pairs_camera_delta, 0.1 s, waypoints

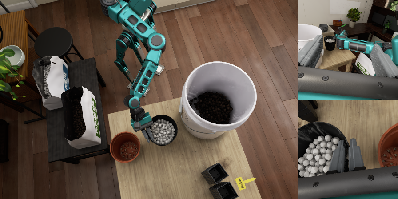R 3 189 1071, 39 85 35, -91 42 2, 10. L 150 -682 942, -36 90 -25, -93 -31 21, 94. Camera 1257, -6 -36 -93

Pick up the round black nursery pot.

R: position x=-3 y=-26 z=-73 rotation rx=+0.0 ry=+0.1 rz=+0.5 grip=-9 | L: position x=+0 y=+0 z=+0
